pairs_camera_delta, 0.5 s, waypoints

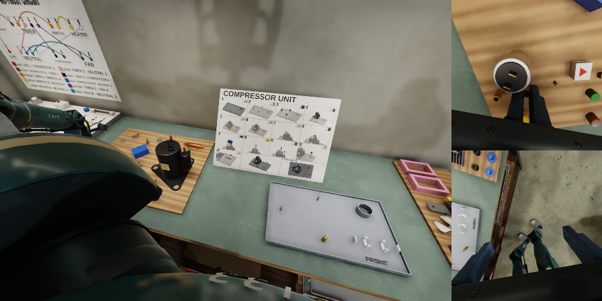R 471 233 149, 0 75 66, 26 64 -73, 110. L -491 62 726, 0 75 66, 79 41 -46, 9. Base. Head 41 41. Camera 554, 0 -75 -66

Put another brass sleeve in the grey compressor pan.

R: position x=+0 y=+0 z=+0 | L: position x=+11 y=-33 z=-34 rotation rx=+0.2 ry=+0.3 rz=+0.0 grip=-9 | base forward=+0 left=+0 turn_left=+0.0
